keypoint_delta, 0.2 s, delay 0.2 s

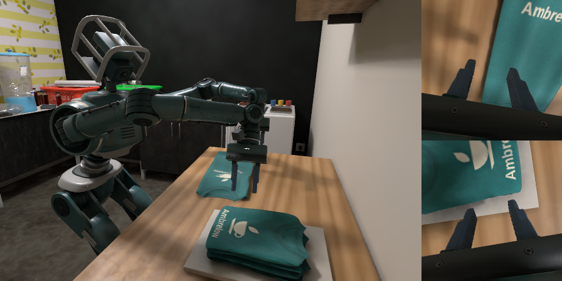R 94 325 626, -10 89 -45, -97 2 26, 47. L 183 324 991, 0 100 0, -97 0 26, 47. Base. Camera 1223, 0 29 96, 100 0 0

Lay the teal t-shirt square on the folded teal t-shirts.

R479497527505504504504513526 L500501493495500509496501486 B500500500
